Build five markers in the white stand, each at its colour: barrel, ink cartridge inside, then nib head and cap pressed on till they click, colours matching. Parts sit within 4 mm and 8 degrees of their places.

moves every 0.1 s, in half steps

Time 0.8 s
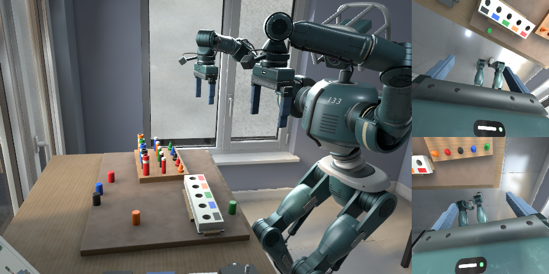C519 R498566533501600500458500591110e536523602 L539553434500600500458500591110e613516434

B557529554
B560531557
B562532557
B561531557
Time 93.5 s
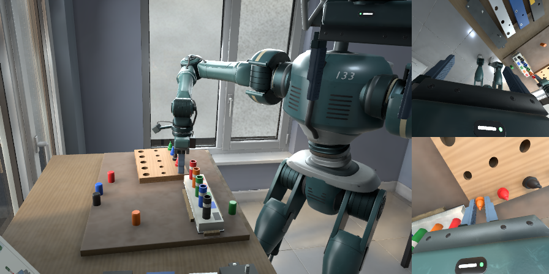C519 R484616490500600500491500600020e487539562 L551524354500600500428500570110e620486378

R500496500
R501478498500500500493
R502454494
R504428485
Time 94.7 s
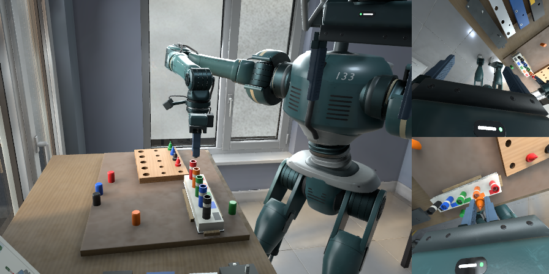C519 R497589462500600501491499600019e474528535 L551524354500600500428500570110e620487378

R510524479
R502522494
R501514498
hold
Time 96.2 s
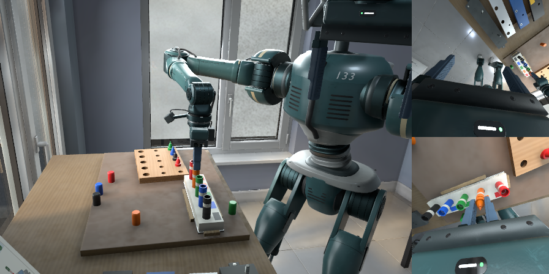C519 R497599460499600500491500600019e473531530 L551523354500600500428500570110e620487378

R500540503
hold
R500534503
R500518503
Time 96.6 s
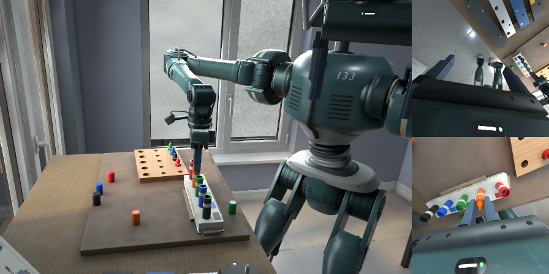C519 R497599460499600500491500600019e473532530 L551523354500600500428500570110e620487378

R500502503
R500498503500500497500
hold
hold
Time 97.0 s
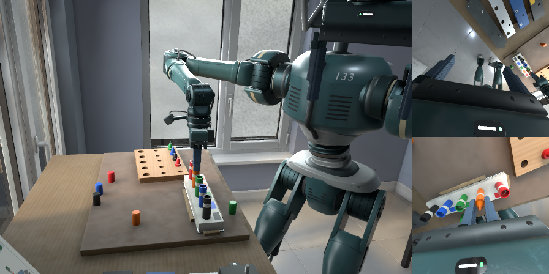C519 R497599461500600500491500600019e473532531 L551524354500600500428500570110e620487378

hold
R500500500500500500516
hold
hold
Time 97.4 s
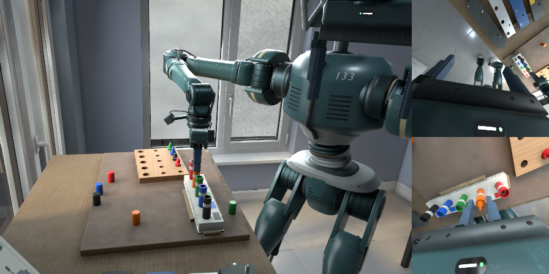C519 R497599461500600500491500600032e473532531 L551523354500600500428500570110e620487378

hold
R500496500
R500476500
R499454502
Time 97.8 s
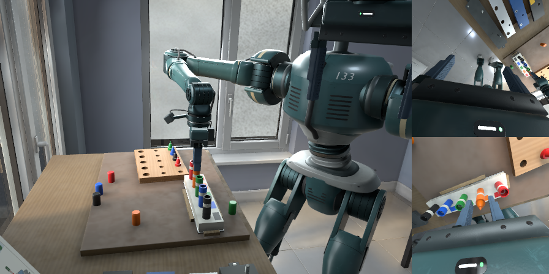C519 R497597461500600500491500600035e473531531 L551523354500600500428500570110e620487378

R495432512
R488426529e513476537
R475462560
R464508587
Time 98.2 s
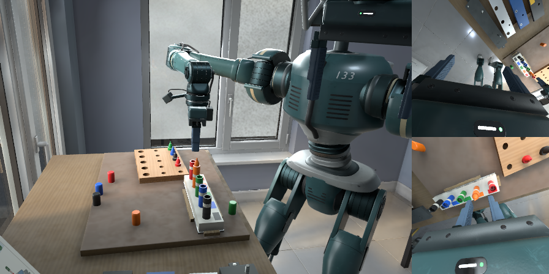C519 R495585467500600499491501600035e476528540 L551523354500600500428500570110e620486378

R458540600
R458550600503500500500
R459552599
R462552596
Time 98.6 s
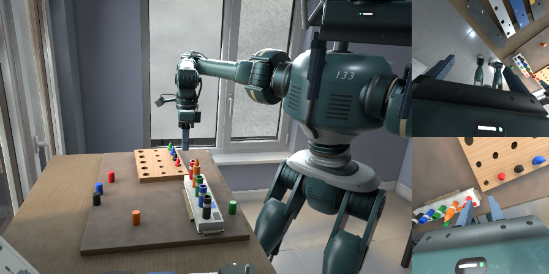C519 R486594487500600500491500600035e488537563 L551524354500600500428500570110e620486378

R466550584
R473548566
R483542538
R493534518
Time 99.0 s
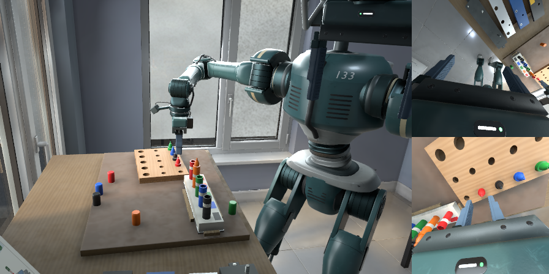C519 R480604501500600500491500600035e498540574 L551523354500600500428500570110e620486378

R496522505
R499514502
Re501508498
hold
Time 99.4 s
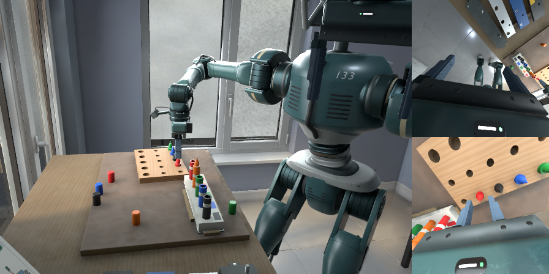C519 R480608502500600500491500600035e498540574 L551524354500600500428500570110e620486378

hold
hold
R501514498
R501528498
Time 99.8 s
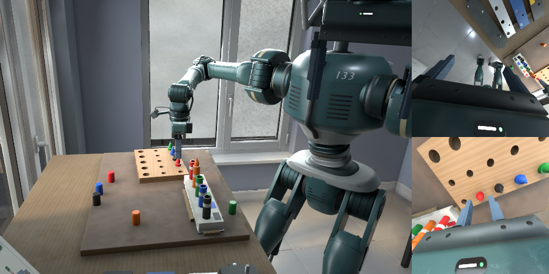C519 R480608502500600500491500600035e498541574 L551523354500600500428500570110e620486378

R501536498
R500534500
R500526500
R500516500
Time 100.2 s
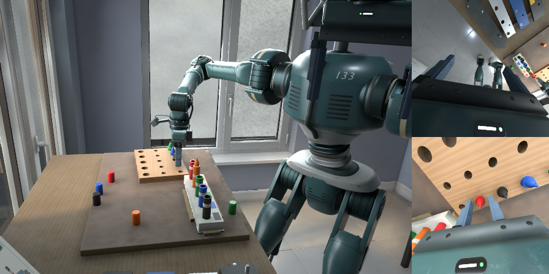C519 R480615502500600500491500600035e497540572 L551524354500600500428500570110e620486378

hold
R500502500
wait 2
R500500500500500500478
hold
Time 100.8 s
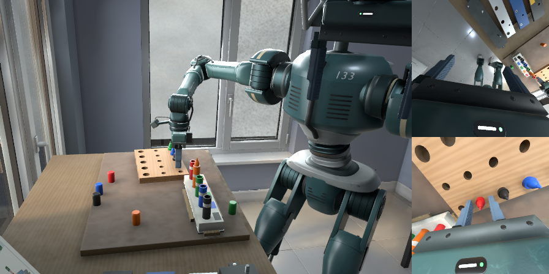C519 R480616502500600500491500600035e496540572 L551524354500600500428500570110e620486378

hold
hold
hold
hold
R500496500500500500493
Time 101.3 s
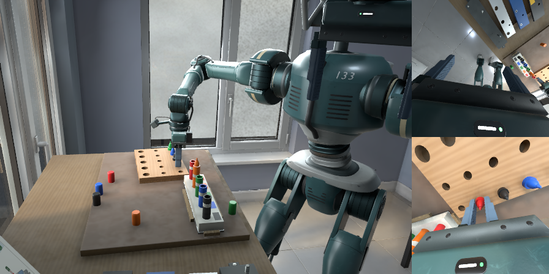C519 R480616502500600500491500600019e496540572 L551524354500600500428500570110e620486378

R501480498
R502460494
R510442479
R518432463
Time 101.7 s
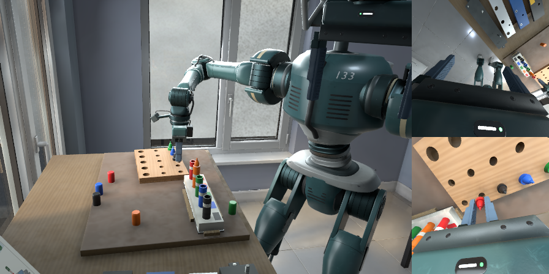C519 R481609500500600500491500600019e497540572 L551523354500600500428500570110e620486378

R528434445
R535442430
R540448421
R540452421
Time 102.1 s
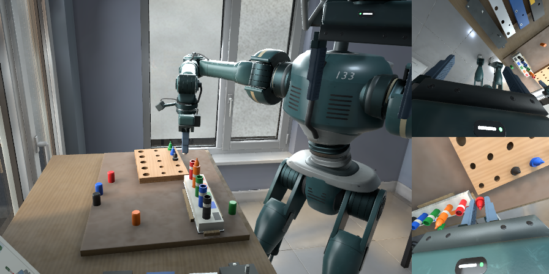C519 R488596487500600501491499600019e487537561 L551524354500600500428500570110e620486378

R536462429498500499500e455466426
R530474442e466470435
R519496461
R511516481
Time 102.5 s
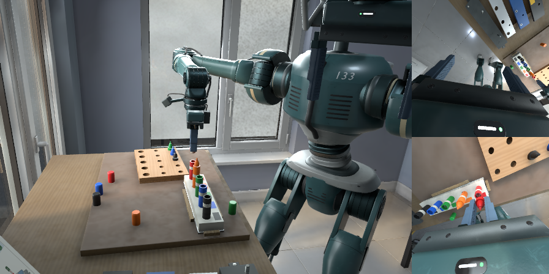C519 R494590475500600501491499600019e479531548 L551523354500600500428500570110e620486378

R502518494
R500512500
hold
hold
